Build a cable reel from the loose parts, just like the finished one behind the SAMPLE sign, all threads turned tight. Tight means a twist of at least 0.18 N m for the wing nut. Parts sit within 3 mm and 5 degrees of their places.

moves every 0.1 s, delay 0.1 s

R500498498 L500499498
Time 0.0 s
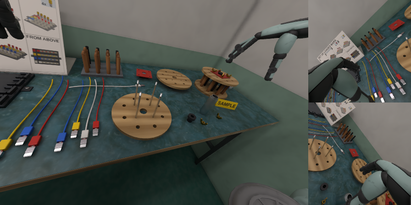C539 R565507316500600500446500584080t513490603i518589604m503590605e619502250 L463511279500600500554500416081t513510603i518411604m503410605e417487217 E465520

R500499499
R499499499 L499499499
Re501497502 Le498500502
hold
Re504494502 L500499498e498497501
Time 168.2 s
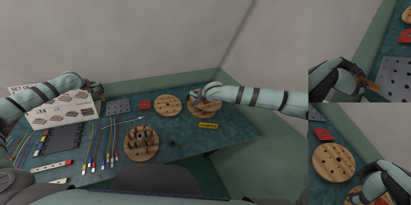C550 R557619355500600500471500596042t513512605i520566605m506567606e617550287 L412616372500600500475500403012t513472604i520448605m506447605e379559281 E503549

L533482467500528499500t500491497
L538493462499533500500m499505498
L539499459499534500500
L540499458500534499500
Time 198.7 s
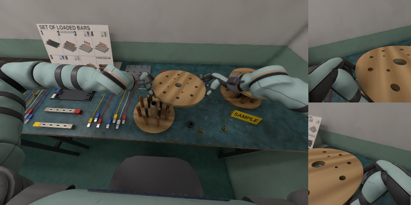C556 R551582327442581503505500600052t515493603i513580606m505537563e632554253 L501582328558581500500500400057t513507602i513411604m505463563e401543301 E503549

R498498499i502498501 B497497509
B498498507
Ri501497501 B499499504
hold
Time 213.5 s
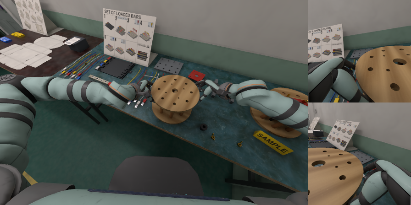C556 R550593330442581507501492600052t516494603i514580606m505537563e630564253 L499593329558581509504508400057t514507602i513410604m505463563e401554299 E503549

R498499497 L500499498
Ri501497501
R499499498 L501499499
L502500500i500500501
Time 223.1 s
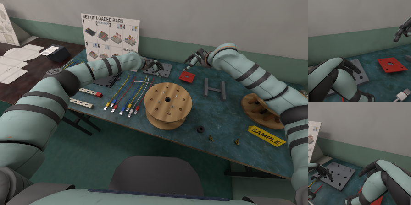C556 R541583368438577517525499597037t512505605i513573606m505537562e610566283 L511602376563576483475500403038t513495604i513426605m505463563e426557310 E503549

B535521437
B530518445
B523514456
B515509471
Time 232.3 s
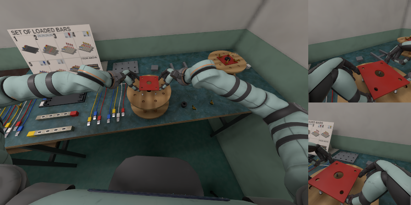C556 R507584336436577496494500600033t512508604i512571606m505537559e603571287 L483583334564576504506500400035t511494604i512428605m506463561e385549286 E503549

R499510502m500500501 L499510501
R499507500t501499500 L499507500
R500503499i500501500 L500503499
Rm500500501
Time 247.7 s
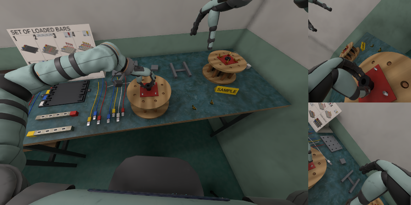C556 R539538341500600500471500596080t513489603i520589604m506590605e606525288 L493585334515599505406516469023t513479604i521443605m505444605e397551297 E503549

L497499498
L499500498
L500501499
L501502499500500499500
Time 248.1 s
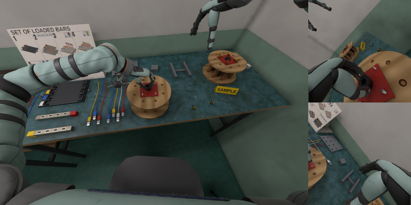C556 R539538341500600500471500596080t513489603i520589604m506590605e606525288 L492586334515599505406516469023t513479604i521443605m505444605e397551297 E503549

L502502499501500498500
L501502499501500498500
hold
L498500498
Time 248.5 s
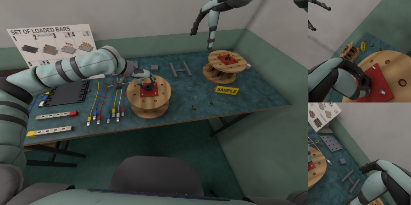C556 R539538341500600500471500596080t513489603i520589604m506590605e606525288 L493587334518598505407518469023t513479604i521443605m505444605e397553296 E503549

L497500498500500501500
L499499499498500505500
L502499500497500509500t501482495i498510497m500508498
L504499500497500510500
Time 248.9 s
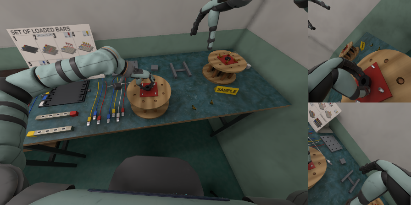C556 R539538341500600500471500596080t513489603i520589604m506590605e606525289 L492588334515599504406515469023t513479604i521442605m505444605e397552297 E503549

L504499500497500510500
L503501500498500507500
L502503500499500503500
hold
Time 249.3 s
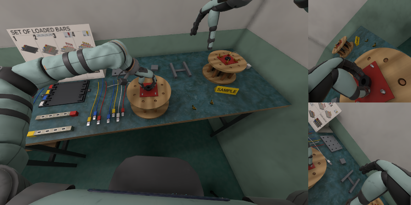C556 R539538341500600500471500596080t513489603i520589604m506590605e606525288 L493588334501600500405501468023t513479604i520443605m506444606e403548301 E503549

hold
hold
Lt500491498i499505499m500504499
Lt499500500i500501500m500501500
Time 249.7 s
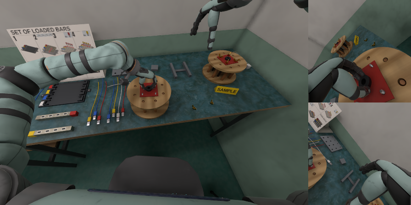C556 R539538341500600500471500596080t513489603i520589604m506590605e606525288 L494589335501600499405500469023t513479604i520443605m506444606e403548301 E503549

Lt500501500i500499500m500499500
L500499498t500501500i500498500m500498500
Lt500501500i500497500m500497500
L500499499t500502500i500497500m500497500
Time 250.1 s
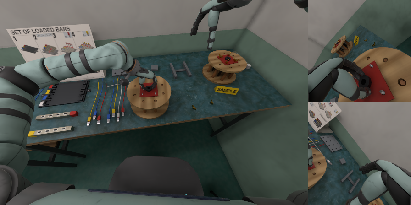C556 R539538341500600500471500596080t513489603i520589604m506590605e606525288 L494589334501600499405501468028t513482605i520441605m506442606e403548301 E503549

Lt500507500i500493500m500492499
Lt500505500i500495500
Lm500495500
Lm500499500
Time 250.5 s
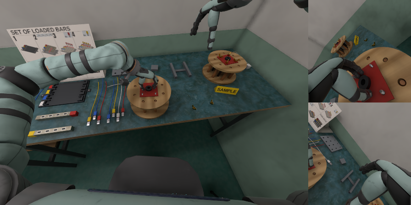C556 R539538341500600500471500596080t513489603i520589604m506590605e606525288 L494589334501600499405500468039t513486605i520435605m506435605e403548301 E503549

L500494499
L500487499501500501500
L500482499
L500480498
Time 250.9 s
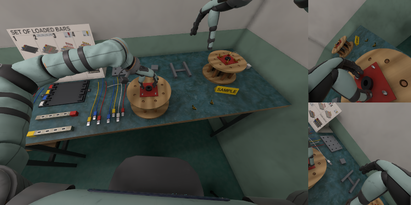C556 R539538341500600500471500596080t513489603i520589604m506590605e606525288 L494586335500600500405500468040t513487605i520435605m506434605e403547301 E503549

L500484498
L500492499
hold
hold
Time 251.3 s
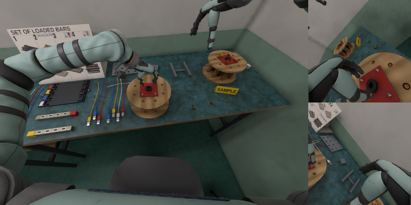C556 R539538341500600500471500596080t513489603i520589604m506590605e606525288 L494581335500600500405500468040t513487605i520435605m506434605e403543302 E503549

hold
R507502497501503500500t500510501i500495501m500494500 L497498497500497500500
R518507496501507500500t500515501i500489501m500489500 L493496496500492500500
R532514493500514500500t500515501i500488501m500489500 L488494494501485500500
R545521490500520500500t500512500i500489500m500489500 L483493492500479500500
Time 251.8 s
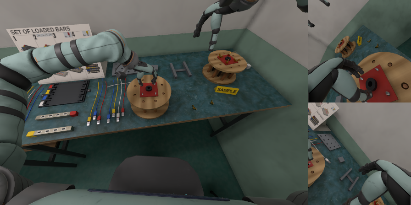C556 R542539341500600501474500597080t513494604i520586605m506587605e609525286 L493581334500600500406500465040t513487605i520435605m506434605e402542300 E503549

R553525487500523500500t500512500i500490500m500488500 L478493490500474500500
R556526486500525500500t500513500i500490500m500488500 L476493490500471500500
R556527484499525500500t500512500i500490500m500488500 L476492491500470500500
R556527482499525499500t500504500i500489500m500488500 L477492491500471500500
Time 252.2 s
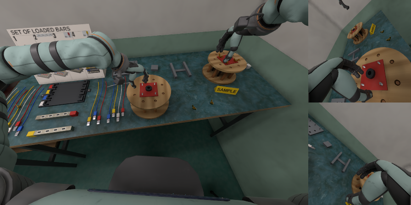C556 R565551337500600501509499600046t513512605i520570606m506571606e622526271 L483578331500600501427500431040t513487605i520435605m506434605e394536295 E503549

R555527480500525499500t500503500i500495500m500495500 L480494492500475500500
R554527478500525500500t500502500i500494500m500495500 L485497494499481500500
R553527475499525500500t500504499i500498499m500499499 L491500496499489500500
R552527472499525499500t500501500i500497500m500498500 L496503498500495501500
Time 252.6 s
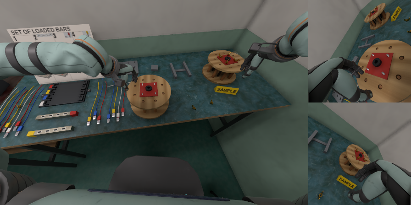C556 R589563328500600501546499589030t513518605i520561606m506561606e630525252 L475576328500600500457501410040t513487605i520435605m506434605e391530291 E503549

R550526468500525499500t500501500i500498500m500498500 L498503499
R547525464500524499500t500504499i500496499m500497499 L499500499500500500500
R545524461500523500500t500501500i501500500m500499500
R543524458500523500500i500501500
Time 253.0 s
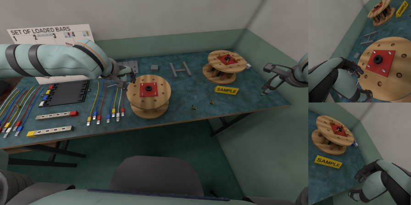C556 R609574317500600501572500569026t513520604i520558606m505559605e632520235 L473578328500600500461500408040t513487605i520435605m506434605e391530291 E503549

R543525458499523499500t500498501
R541527460499521499500
R532531469500517500500
R521533479500512500500 L500499499
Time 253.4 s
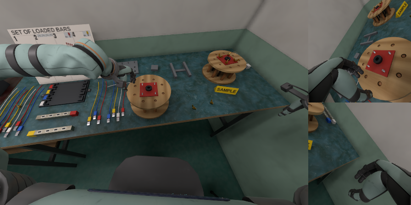C556 R631588297500600500593500537025t513520605i520558605m506558605e629513223 L474578328500600500461500408040t513487605i520435605m506434605e391530291 E503549

R510528489
R503520496
R499510499
hold
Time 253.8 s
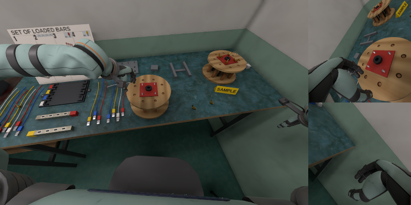C556 R637601292500600500596500527026t513520605i520558605m506558605e630515225 L474578328500600500461500408040t513487605i520435605m506434605e391530291 E503549

hold
R499498499
R499498499500501500500 L499499499
hold
